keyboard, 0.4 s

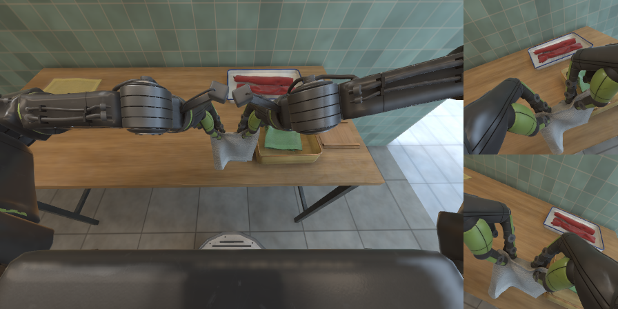R 33 347 297, -35 94 1, -4 -3 100, 3, tips 12 36 124, 25 51 126, 6 58 124, -10 43 56, -22 42 51. L -38 347 293, 37 93 1, 3 0 -100, 4, tips 15 -36 125, 26 -51 126, 6 -58 123, -10 -43 56, -22 -42 51. Base. Head 0 57. Camera 546, 0 84 54, 100 0 0

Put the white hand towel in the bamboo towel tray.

R> r1 x3 L> x4 B -8 -98 0.0
